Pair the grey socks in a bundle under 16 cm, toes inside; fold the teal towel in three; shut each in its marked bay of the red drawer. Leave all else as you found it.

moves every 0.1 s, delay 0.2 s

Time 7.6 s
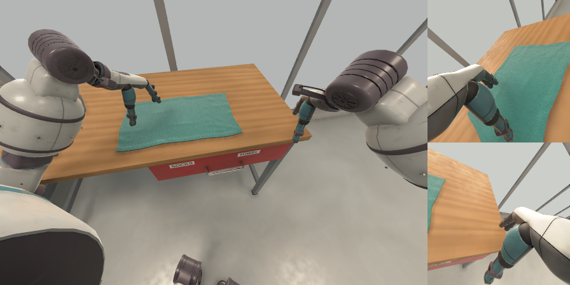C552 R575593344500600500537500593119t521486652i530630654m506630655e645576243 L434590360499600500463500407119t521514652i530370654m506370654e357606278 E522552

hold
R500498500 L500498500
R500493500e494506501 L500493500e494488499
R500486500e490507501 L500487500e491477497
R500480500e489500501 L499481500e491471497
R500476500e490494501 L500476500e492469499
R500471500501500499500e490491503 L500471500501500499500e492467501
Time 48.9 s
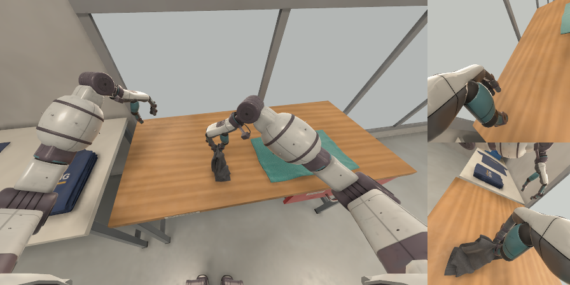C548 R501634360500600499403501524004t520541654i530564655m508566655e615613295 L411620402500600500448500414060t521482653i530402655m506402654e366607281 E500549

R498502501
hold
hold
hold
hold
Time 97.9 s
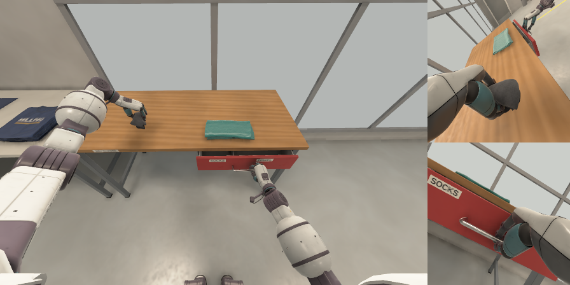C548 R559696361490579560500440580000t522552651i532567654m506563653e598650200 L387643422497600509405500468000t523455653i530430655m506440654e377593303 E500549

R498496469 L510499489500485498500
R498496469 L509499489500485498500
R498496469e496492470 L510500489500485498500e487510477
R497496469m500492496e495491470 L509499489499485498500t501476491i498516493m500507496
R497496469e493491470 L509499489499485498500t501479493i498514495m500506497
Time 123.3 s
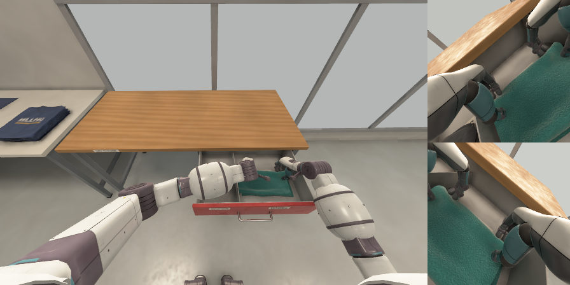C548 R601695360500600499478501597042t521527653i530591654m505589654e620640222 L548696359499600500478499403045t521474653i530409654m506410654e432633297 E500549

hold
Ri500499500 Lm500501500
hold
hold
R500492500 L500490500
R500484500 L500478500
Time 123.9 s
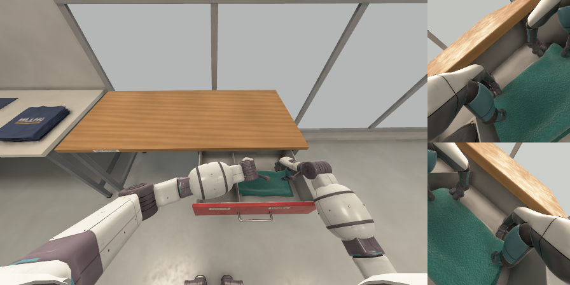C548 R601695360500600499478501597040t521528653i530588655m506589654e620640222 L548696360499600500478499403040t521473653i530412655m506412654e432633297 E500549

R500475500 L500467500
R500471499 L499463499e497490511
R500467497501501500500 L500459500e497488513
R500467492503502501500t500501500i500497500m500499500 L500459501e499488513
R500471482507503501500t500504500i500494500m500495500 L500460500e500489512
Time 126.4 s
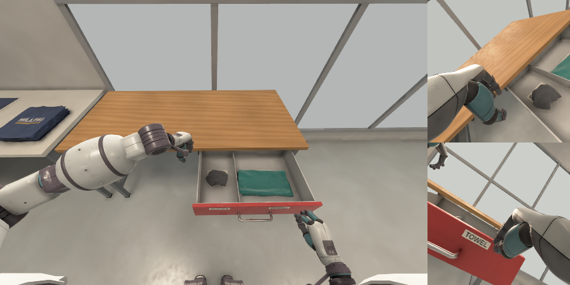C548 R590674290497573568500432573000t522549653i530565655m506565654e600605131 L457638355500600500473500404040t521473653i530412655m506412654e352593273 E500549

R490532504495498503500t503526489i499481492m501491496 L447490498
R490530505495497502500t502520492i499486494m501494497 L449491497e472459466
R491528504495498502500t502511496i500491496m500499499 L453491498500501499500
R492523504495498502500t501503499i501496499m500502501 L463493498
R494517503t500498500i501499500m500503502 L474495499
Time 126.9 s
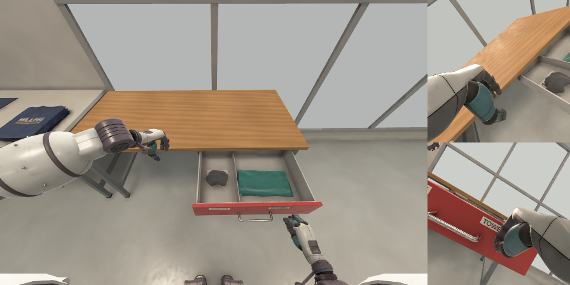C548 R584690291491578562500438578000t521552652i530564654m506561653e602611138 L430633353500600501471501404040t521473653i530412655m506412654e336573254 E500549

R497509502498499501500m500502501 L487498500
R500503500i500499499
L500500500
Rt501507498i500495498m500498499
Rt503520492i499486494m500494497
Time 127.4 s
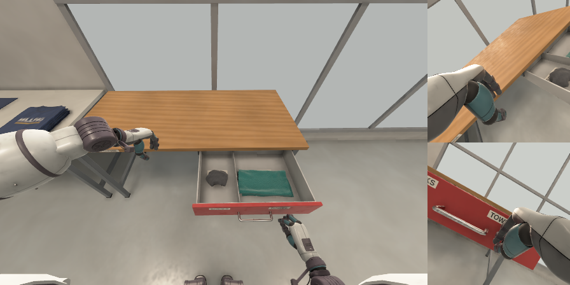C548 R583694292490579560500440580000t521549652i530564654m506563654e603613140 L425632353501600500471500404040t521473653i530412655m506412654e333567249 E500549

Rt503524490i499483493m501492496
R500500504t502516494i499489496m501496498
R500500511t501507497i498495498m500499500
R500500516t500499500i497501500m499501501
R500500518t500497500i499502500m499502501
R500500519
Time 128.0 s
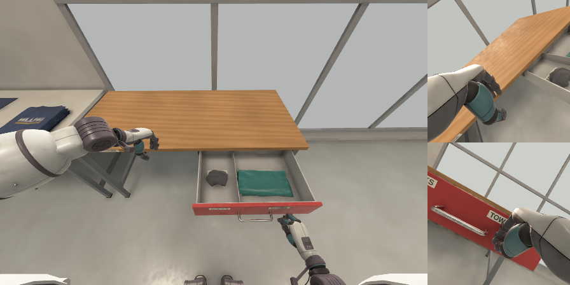C548 R583694295490579560500440580000t520552651i531563654m506561653e603616143 L425632353501600500471500404040t521473653i530412655m506412654e333567249 E500549

R500499522
R500499529
R500499538
R500499544i500499500m500503501
R500499546
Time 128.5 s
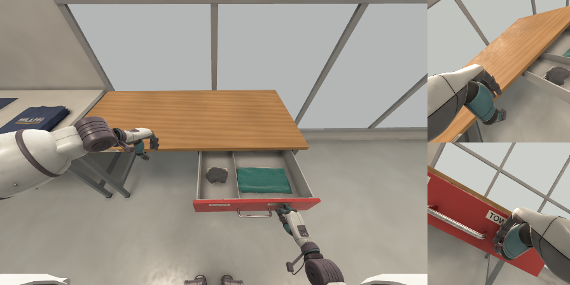C548 R583694309490579560500439580000t520549651i531565654m506560653e601626152 L425632353501600500471501404040t521473653i530412655m506412654e333567250 E500549

R500499547
R500499547
R500499547i499499500
R500500547t499501500
R501499547
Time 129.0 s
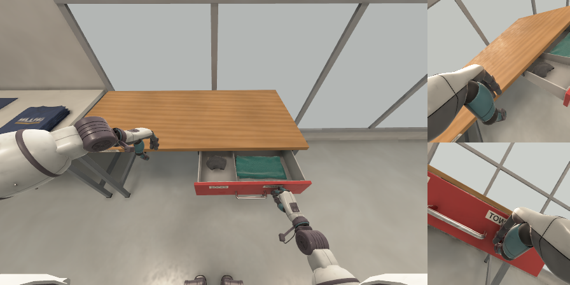C548 R582694333489579560500439580000t520549651i531564655m506560653e598640171 L425632353501600500471500404040t521473653i530412655m506412654e333567250 E500549

R501499546
R501499547t500502500i500498499
R500500547
R500500546
R500500545
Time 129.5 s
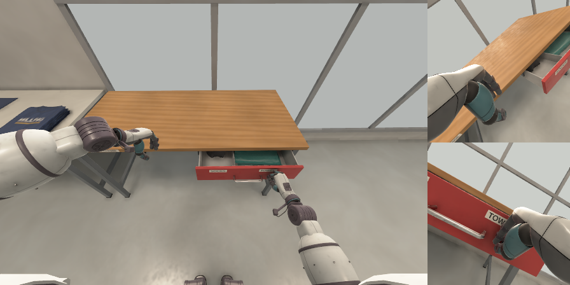C548 R583694355489579560500439580000t520549652i530563654m506560653e597649193 L425632353501600500471500404040t521473653i530412655m506412654e333567250 E500549

R500499540
R500499532
R500500520
R500500508
hold
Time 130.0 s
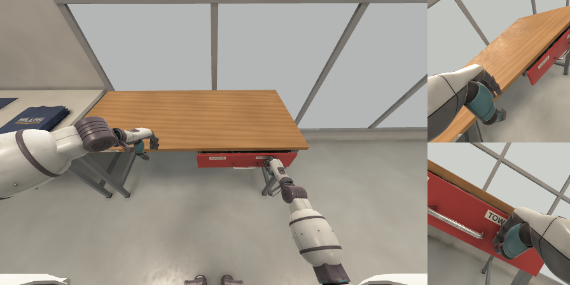C548 R582694375489579560500440580000t520549652i530564654m506561653e596652210 L425632353501600500471500404040t521473653i530412655m506412654e333567249 E500549

R500500500
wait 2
Rt500502500
R500500502
R500500504
R500500506
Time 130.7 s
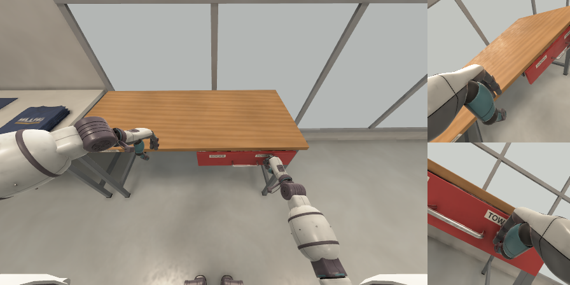C548 R582694376490579560500440580000t520550652i530564654m506561653e596652211 L425632353501600500471500404040t521473653i530412655m506412654e333567249 E500549

R500500507
R500500508
R500500508
R500500507
R500500506
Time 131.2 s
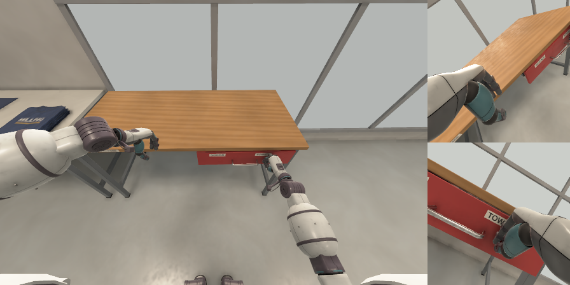C548 R582694379490579560500440580000t520550652i530564654m506561653e596653213 L425632353501600500471500404040t521473653i530412655m506412654e333567249 E500549

R500500506
R500500506500501500500
R500500506e493503506
R500500500500500500500
hold
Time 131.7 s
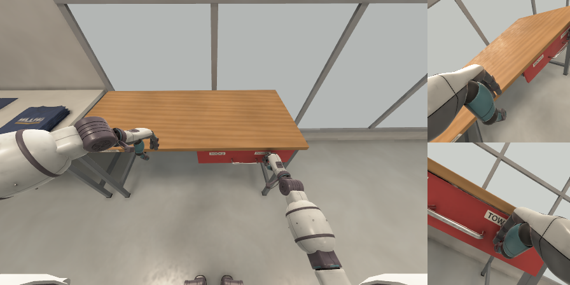C548 R582693382490579561500439579000t520549653i530564654m506560653e594653216 L425632353501600500471501404040t521473653i530412655m506412654e333567250 E500549

hold
R500501501t500502500
hold
hold
R500500500
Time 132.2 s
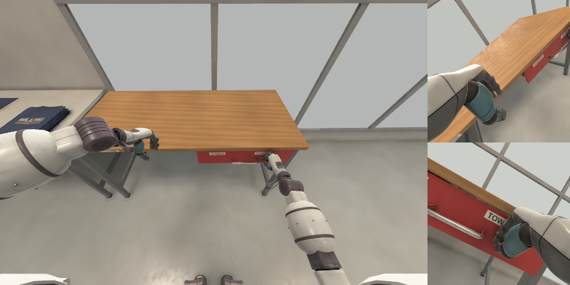C548 R582694381490579560500439579000t520550653i530564654m506561653e595653215 L425632353501600500471501404040t521473653i530412655m506412654e333567250 E500549

R501497492t500499500i500501500m500505501
R501493482t500489501i500512502m500510501
R500490471t500478501i501522501m500523501
R500488464t500478500i499520500m500518500
R500487462t501485500i499516499m500517500
R500486462m500509500
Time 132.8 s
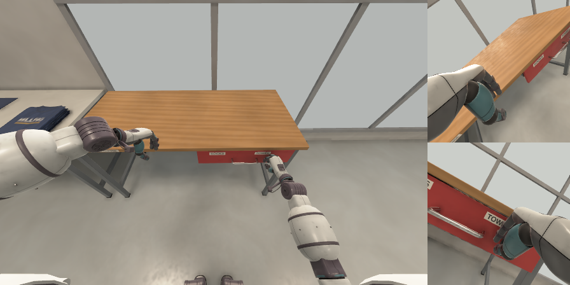C548 R582690370490579560500440580029t520532654i531582656m506581654e595652204 L425632353501600500471500404040t521473653i530412655m506412654e333567249 E500549

R500487463t501498500
R500488463t501499500
R500487463m500501500
R500487463
R500489470
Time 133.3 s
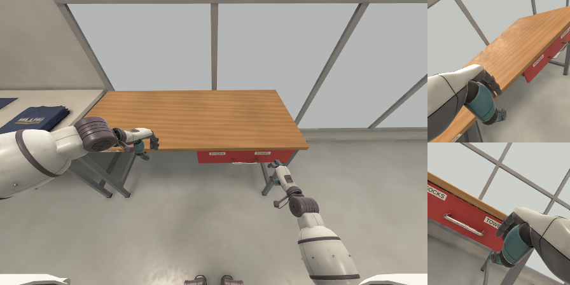C548 R583682349490579560500440580044t521526654i530590655m506590655e595647183 L425632353501600500471501404040t521473653i530412655m506412654e333567249 E500549

R499493478
R500496489
hold
hold
R500501500
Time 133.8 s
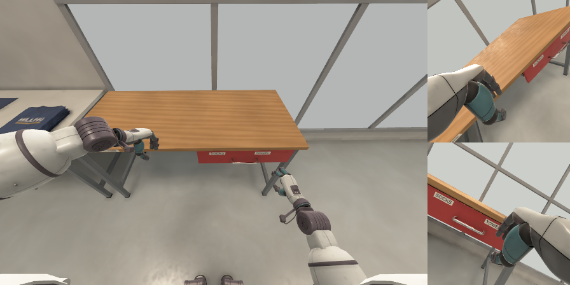C548 R583679340490579560500439580044t521525654i530590655m506591655e595642173 L425632353501600500471501404040t521473653i530412655m506412654e333567249 E500549

hold
hold
hold
hold
hold
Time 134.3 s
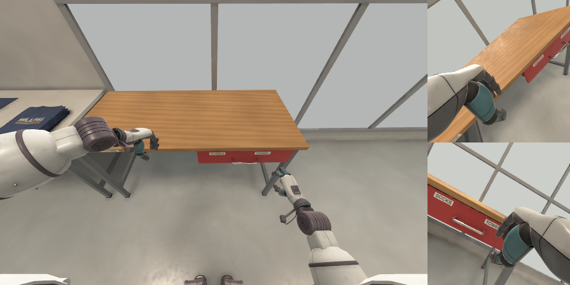C548 R583679340490579560500440580044t521525654i530590655m506591655e595642173 L425632353501600500471500404040t521473653i530412655m506412654e333567249 E500549

hold
hold
hold
hold
hold
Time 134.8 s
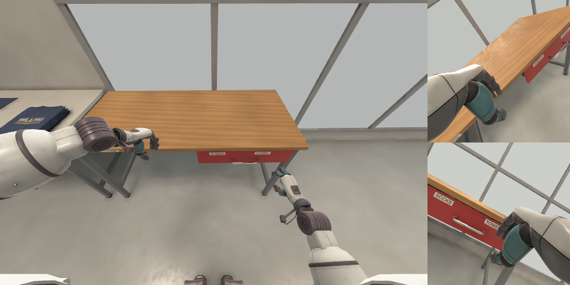C548 R583679340490579560500440580044t521525654i530590655m506591655e595642173 L425632353501600500471500404040t521473653i530412655m506412654e333567249 E500549

done
